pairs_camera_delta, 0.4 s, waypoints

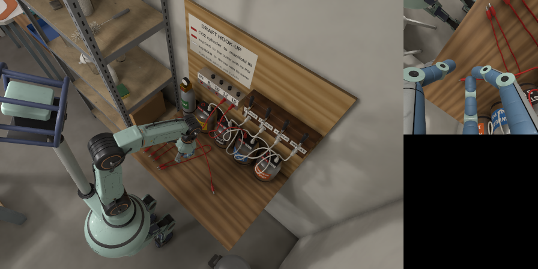R -92 104 1255, -19 56 81, 54 -63 56, 20, tips 0 -34 147, 9 5 147, -8 5 146. Base. Camera 1444, 0 -49 -87

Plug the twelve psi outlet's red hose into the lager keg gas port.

position x=+17 y=+57 z=+28 rotation rx=-1.7 ry=-20.0 rz=-24.8 grip=-1 thumb thumb_x=+0 thumb_y=+0 thumb_z=+0 index index_x=+0 index_y=+0 index_z=+0 middle middle_x=+0 middle_y=-1 middle_z=+0 | base forward=+0 left=+0 turn_left=+0.0
